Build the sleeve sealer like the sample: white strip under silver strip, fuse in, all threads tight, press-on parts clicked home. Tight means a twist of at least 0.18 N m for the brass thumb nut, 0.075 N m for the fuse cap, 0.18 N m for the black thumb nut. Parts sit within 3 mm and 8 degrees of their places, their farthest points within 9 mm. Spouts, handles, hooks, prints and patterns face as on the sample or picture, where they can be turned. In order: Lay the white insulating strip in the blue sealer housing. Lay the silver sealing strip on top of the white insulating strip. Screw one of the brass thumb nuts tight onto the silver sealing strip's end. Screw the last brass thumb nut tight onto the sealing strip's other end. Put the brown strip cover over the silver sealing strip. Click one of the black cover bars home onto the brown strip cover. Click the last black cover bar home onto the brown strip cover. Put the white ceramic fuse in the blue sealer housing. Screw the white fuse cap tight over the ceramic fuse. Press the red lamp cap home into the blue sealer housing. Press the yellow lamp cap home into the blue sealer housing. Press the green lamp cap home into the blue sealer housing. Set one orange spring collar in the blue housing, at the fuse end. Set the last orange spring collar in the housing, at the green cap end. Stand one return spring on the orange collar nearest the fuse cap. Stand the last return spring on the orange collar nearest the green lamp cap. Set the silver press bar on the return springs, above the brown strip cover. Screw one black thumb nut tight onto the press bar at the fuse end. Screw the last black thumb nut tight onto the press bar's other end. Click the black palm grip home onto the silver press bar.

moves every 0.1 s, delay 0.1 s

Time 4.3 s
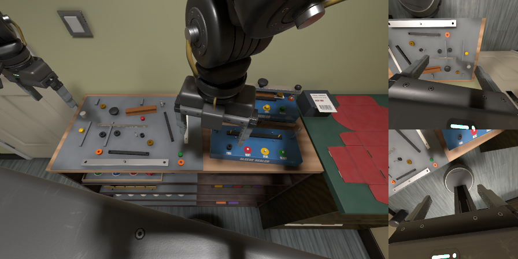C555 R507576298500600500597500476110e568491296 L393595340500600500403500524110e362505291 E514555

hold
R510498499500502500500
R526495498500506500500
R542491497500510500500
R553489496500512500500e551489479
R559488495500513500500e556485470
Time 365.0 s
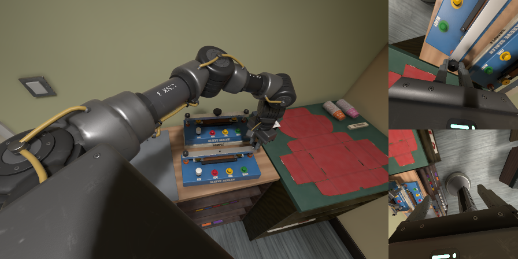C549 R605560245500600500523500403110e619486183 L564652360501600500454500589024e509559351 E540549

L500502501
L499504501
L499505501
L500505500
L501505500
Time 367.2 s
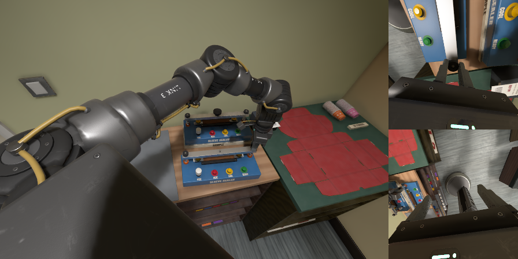C549 R605560245500600500523500403110e620486183 L564657360500600500543500590024e511556348 E540549

L500499498501560500500e502497500
L500499498501561500500e500500500
L500499498501561500500e500500500
L500499497501561500500e500498499
L499499497501560500500e500500501
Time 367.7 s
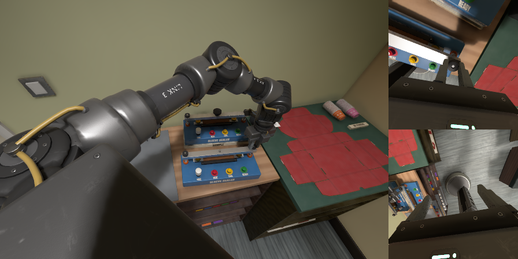C549 R605560245500600500523500403110e619486183 L564656360500600500600500508024e512555348 E540549

L499499497500560500500e499500500
L499499497500561500500e498500500
L499499497500562500500e499500500
L499499497500561500500e500501501
L498499497500560500500
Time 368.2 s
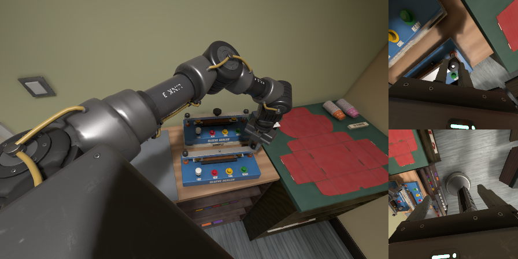C549 R605559245500600500523500403110e619486183 L565656360500600500557500418024e512555348 E540549

L498499498500561500500e498499501
L498499498500561500500e499500502
L498499498500560500500e499500502
L498499498500560500500e500498501
L498499498500560501500e500502500
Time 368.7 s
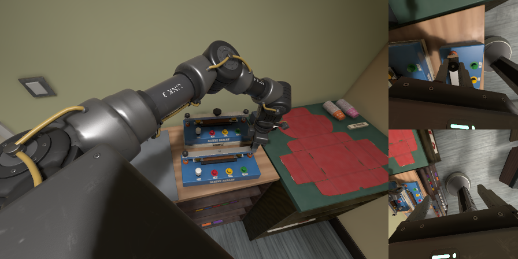C549 R605560245500600500523500403110e619486183 L565657360501600501458501409024e512555348 E540549

L498499499500559501500
L498499499500551501500
L498499499500540501500
L498499499500523501500
hold
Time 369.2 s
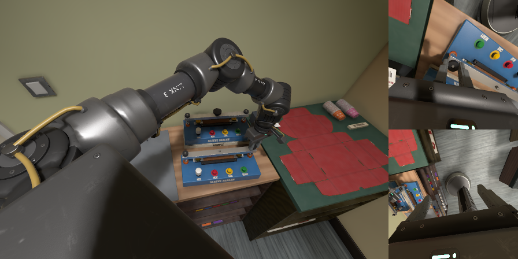C549 R605560245500600500523500403110e619486183 L565657360500600500406500465024e513553347 E540549

hold
hold
L499499499500500500511
hold
hold
hold
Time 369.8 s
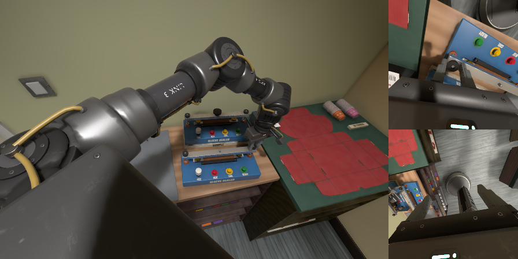C549 R605560245500600500523500403110e620486183 L565657360500600500406500466035e513552347 E540549

L499499501500488500500
L500499501500466500500
L500500501500448500500
L500500500500440500500
L499500500500440500500
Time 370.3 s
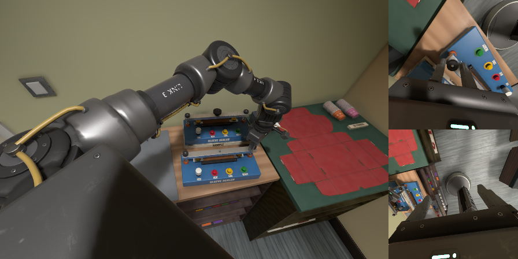C549 R605560245500600500523500403110e619486183 L565656360500600500443500418035e511556349 E540549

L499500500500440500500
L500500500500440500500
L500500500500440500500
L500500500500441500500
L500500500500440500500e498509500
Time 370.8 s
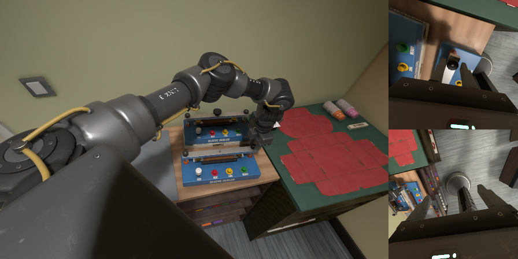C549 R605560245500600500523500403110e619486183 L564656360500600500542500409035e509563349 E540549

L500500499500440500500e499503500
L500500500500440500500e500500500
L500499500500440500500e500499500
L500500500500441500500e500499499
L500500500500440500500e500500499
